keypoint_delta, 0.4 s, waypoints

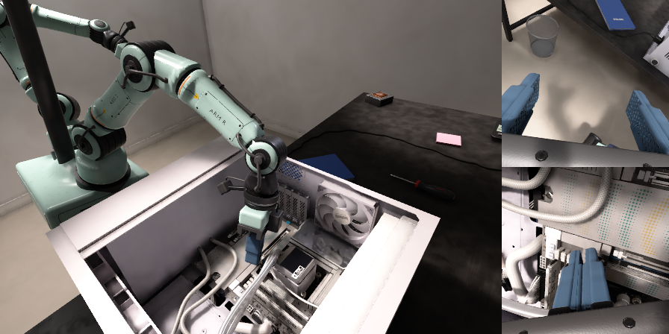R -32 482 356, -18 94 -28, 34 33 88, 4. L -395 256 1049, 78 57 -25, -22 -12 -97, 94. Camera 570, -4 58 81, 100 8 0

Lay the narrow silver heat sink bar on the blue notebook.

R518494533515490469488499494
